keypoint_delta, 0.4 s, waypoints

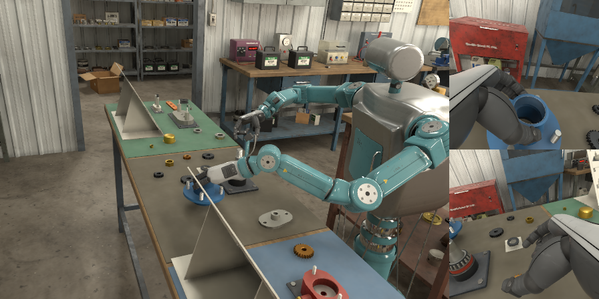R 114 543 1365, -10 64 -76, -99 0 14, 41, tips 15 8 125, 16 85 125, 6 44 75. L -28 551 1014, -46 65 61, 80 0 60, 52, tips 10 -13 124, 20 -79 126, 3 -80 126. Base. Camera 657, 2 40 92, 100 -6 0

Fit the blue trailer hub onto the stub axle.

R501500500505501500496501502t500500500i500500500m500501499 L551421515523500500535499536t510463490i500525495m501516496 B500500500
